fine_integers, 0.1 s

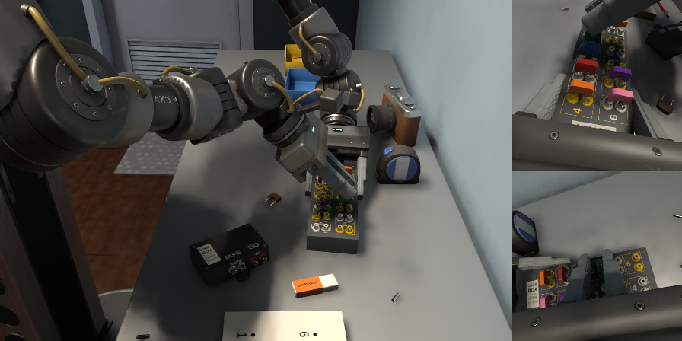R 519 10 76, 68 5 -73, 8 -100 0, 16. L 497 71 22, 8 -89 -45, -100 -8 0, 75. Camera 538 -611 522, -21 80 -56, 97 24 -3
51944,1020,7627,-28914,-1212,-11508,1609,49724,7095,2150,16165,-14867,10017,7491

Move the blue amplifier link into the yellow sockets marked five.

51965,2573,9564,-28909,-1228,-11474,1609,49636,7077,1645,16222,-14899,9959,6486
